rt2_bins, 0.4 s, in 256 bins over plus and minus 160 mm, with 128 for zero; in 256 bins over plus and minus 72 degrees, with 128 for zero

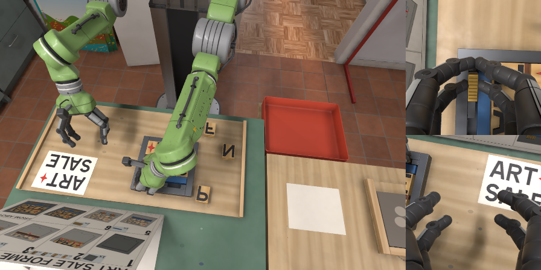R 556 -179 120, 49 12 -87, 22 -98 -1, 73, tips 18 -50 147, 18 39 147, -18 38 147, -18 -39 147. L 638 -5 55, 0 -46 -89, -100 -1 0, 0, tips 18 8 143, 18 -4 142, -18 -12 146, -18 12 146. Base. Camera 834 180 751, -47 -3 -88, -12 99 3

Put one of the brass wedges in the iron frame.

0 128 128 128 128 128 128 150 128 138 128 128 127 128 128 129 128 128 129 128 127 125 127 133 128 128 249 128 139 133 128 113 135 128 114 135 128 142 135 128 128 128
